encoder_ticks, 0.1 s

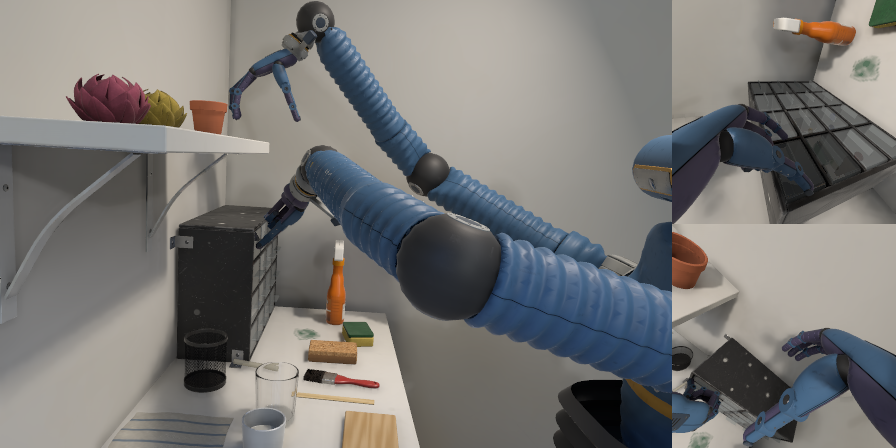R joints 126 33 -68 61 74 -100 25, 854 -328 1393, 0 0 -100, 100 0 0, 116, tips 15 -27 139, 23 111 142, 6 111 142, -11 111 137. L joints 115 7 -85 79 79 -53 -23, 838 -268 1116, 64 0 -77, 0 100 0, 47, tips 15 2 142, 15 -84 142, 6 -35 80, -9 -32 71. Torso joints 230. Camera 671 797 1315, 1 -99 -14, -100 -2 6
3484,2428,1277,2745,2895,905,2330,116,15,-27,139,23,111,142,6,111,142,-11,111,137,3352,2130,1083,2952,2951,1449,1785,47,15,2,142,15,-84,142,6,-35,80,-9,-32,71,230

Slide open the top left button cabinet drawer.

3484,2428,1277,2745,2895,905,2330,116,15,-27,139,23,111,142,6,111,142,-11,111,137,3351,2132,1083,2953,2951,1450,1784,45,15,1,142,15,-84,142,6,-35,81,-9,-31,71,230
